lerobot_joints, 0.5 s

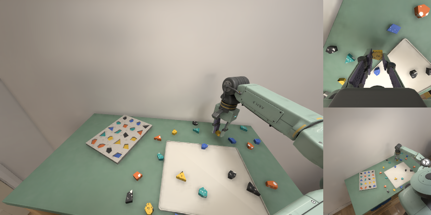R joints 73 110 -86 90 -71 93 -109, 711 -227 70, 0 0 -100, -79 -61 0, 26. Torso joints 581. Base. Camera 245 10 492, 84 10 -54, 11 -99 0
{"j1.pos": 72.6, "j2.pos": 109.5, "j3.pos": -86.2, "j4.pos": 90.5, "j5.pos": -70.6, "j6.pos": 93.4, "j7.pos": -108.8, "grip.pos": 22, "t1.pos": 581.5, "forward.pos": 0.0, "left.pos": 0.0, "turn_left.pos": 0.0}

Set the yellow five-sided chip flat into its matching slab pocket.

{"j1.pos": 70.4, "j2.pos": 110.5, "j3.pos": -84.6, "j4.pos": 97.5, "j5.pos": -68.8, "j6.pos": 92.3, "j7.pos": -77.7, "grip.pos": 17, "t1.pos": 580.7, "forward.pos": -0.1, "left.pos": -0.1, "turn_left.pos": 0.0}
